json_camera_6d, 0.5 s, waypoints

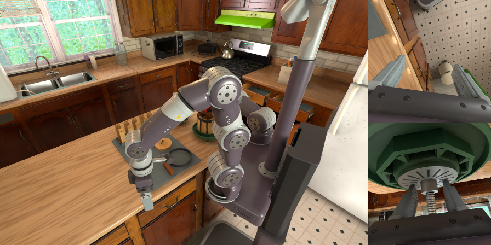R -71 -96 1528, -42 29 86, -77 38 -51, 52. L -125 244 664, 3 82 57, 21 55 -81, 94. Base. Camera 1777, -3 -82 -57
{"right": {"position": [-0.071, -0.096, 1.528], "rotation": [0.473, 0.879, -0.063, -0.773, 0.380, -0.509], "gripper": 0.052}, "left": {"position": [-0.125, 0.244, 0.664], "rotation": [0.977, -0.140, 0.159, 0.211, 0.552, -0.807], "gripper": 0.094}, "base": [0.000, 0.000, 0.000]}

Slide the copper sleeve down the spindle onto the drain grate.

{"right": {"position": [-0.064, -0.098, 1.514], "rotation": [0.474, 0.878, -0.063, -0.772, 0.381, -0.508], "gripper": 0.052}, "left": {"position": [-0.125, 0.244, 0.664], "rotation": [0.977, -0.141, 0.159, 0.211, 0.552, -0.806], "gripper": 0.094}, "base": [0.000, 0.000, 0.000]}
